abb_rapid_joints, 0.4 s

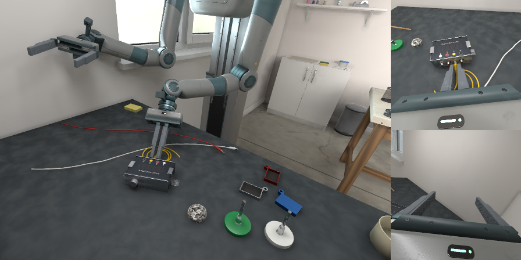R joints 9 -3 12 101 66 -56 107, 691 -135 315, 78 63 -7, 63 -76 17, 128. L joints -4 -3 -22 91 132 65 66, 544 179 33, 62 41 -67, 55 -83 0, 9. Torso joints 915. Camera 901 637 482, -67 -55 -50, -67 74 9
T_ROB_R: MoveAbsJ [9.1,-3.0,12.1,101.2,66.0,-56.4,106.9], vmax, fine, tool0;
T_ROB_R: g_MoveTo 128.0;
T_ROB_L: MoveAbsJ [-3.8,-3.4,-22.2,91.5,132.4,64.5,65.9], vmax, fine, tool0;
T_ROB_L: g_MoveTo 9.5;
Set_torso [915.3];

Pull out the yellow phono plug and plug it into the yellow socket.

T_ROB_R: MoveAbsJ [9.3,-3.0,12.1,100.8,65.9,-56.3,106.8], vmax, fine, tool0;
T_ROB_L: MoveAbsJ [-2.5,-3.0,-21.5,90.2,132.9,63.5,66.0], vmax, fine, tool0;
T_ROB_L: g_MoveTo 0.1;
